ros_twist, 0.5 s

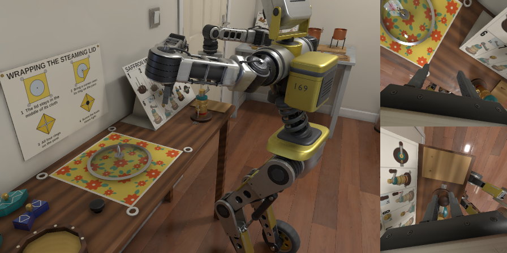R 422 -69 174, 0 0 -100, -78 -62 0, 24. L 366 272 196, 15 10 -98, 54 -84 0, 66. Base. Camera -379 1035 645, 56 -68 -48, -77 -64 1

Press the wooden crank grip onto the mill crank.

right_twist: {linear: {x: -0.009, y: 0.018, z: -0.003}, angular: {x: 0.04, y: 0.01, z: -0.01}}
right_gripper: {position: 0.000}
left_twist: {linear: {x: 0.000, y: 0.000, z: 0.000}, angular: {x: 0.00, y: 0.00, z: 0.00}}
left_gripper: {position: 0.066}
cmd_vel: {linear: {x: 0.000, y: 0.000}, angular: {z: 0.000}}
